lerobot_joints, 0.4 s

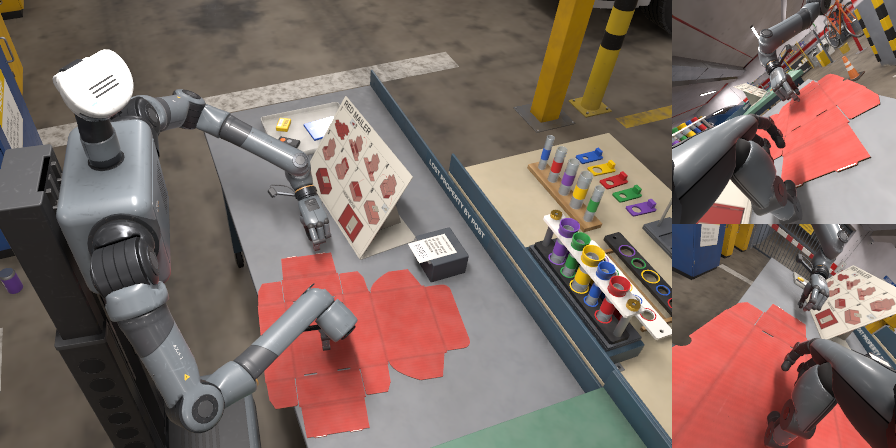R joints 11 37 -34 105 64 -66 -45, 453 -110 42, -6 2 -100, 19 98 0, 39, tips 17 9 116, 27 84 117, 6 44 75, -13 40 66. L joints 22 61 -47 92 124 -44 -85, 483 187 45, 8 -34 -94, -20 92 -34, 30, tips 17 -15 108, 27 -78 109, 6 -44 75, -13 -40 67. Torso joints 765. Base. Camera 297 -1001 1353, 14 69 -71, 98 -20 0
{"right_j1.pos": 10.9, "right_j2.pos": 36.5, "right_j3.pos": -33.8, "right_j4.pos": 105.0, "right_j5.pos": 64.1, "right_j6.pos": -66.1, "right_j7.pos": -44.6, "right_grip.pos": 41, "right_thumb_x.pos": 17.1, "right_thumb_y.pos": 8.6, "right_thumb_z.pos": 115.5, "right_index_x.pos": 27.2, "right_index_y.pos": 84.3, "right_index_z.pos": 117.1, "right_middle_x.pos": 5.6, "right_middle_y.pos": 43.9, "right_middle_z.pos": 74.8, "right_ring_x.pos": -13.1, "right_ring_y.pos": 39.9, "right_ring_z.pos": 66.4, "left_j1.pos": 22.1, "left_j2.pos": 60.5, "left_j3.pos": -47.0, "left_j4.pos": 92.3, "left_j5.pos": 123.8, "left_j6.pos": -43.7, "left_j7.pos": -85.0, "left_grip.pos": 31, "left_thumb_x.pos": 17.4, "left_thumb_y.pos": -14.8, "left_thumb_z.pos": 108.1, "left_index_x.pos": 26.8, "left_index_y.pos": -78.1, "left_index_z.pos": 109.2, "left_middle_x.pos": 5.6, "left_middle_y.pos": -43.9, "left_middle_z.pos": 74.9, "left_ring_x.pos": -13.1, "left_ring_y.pos": -40.1, "left_ring_z.pos": 66.7, "t1.pos": 765.5, "forward.pos": 0.0, "left.pos": 0.0, "turn_left.pos": 0.0}

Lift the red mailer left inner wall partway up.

{"right_j1.pos": 14.5, "right_j2.pos": 34.6, "right_j3.pos": -34.9, "right_j4.pos": 101.0, "right_j5.pos": 65.1, "right_j6.pos": -67.0, "right_j7.pos": -45.9, "right_grip.pos": 41, "right_thumb_x.pos": 17.2, "right_thumb_y.pos": 8.5, "right_thumb_z.pos": 115.5, "right_index_x.pos": 27.5, "right_index_y.pos": 84.2, "right_index_z.pos": 117.2, "right_middle_x.pos": 5.6, "right_middle_y.pos": 44.0, "right_middle_z.pos": 75.4, "right_ring_x.pos": -13.1, "right_ring_y.pos": 40.1, "right_ring_z.pos": 65.7, "left_j1.pos": 22.1, "left_j2.pos": 60.2, "left_j3.pos": -46.0, "left_j4.pos": 90.2, "left_j5.pos": 124.4, "left_j6.pos": -44.7, "left_j7.pos": -85.5, "left_grip.pos": 31, "left_thumb_x.pos": 16.8, "left_thumb_y.pos": -14.9, "left_thumb_z.pos": 108.3, "left_index_x.pos": 26.3, "left_index_y.pos": -78.3, "left_index_z.pos": 109.2, "left_middle_x.pos": 5.6, "left_middle_y.pos": -43.9, "left_middle_z.pos": 75.0, "left_ring_x.pos": -13.1, "left_ring_y.pos": -40.9, "left_ring_z.pos": 66.2, "t1.pos": 765.5, "forward.pos": -12.5, "left.pos": 0.1, "turn_left.pos": -0.8}
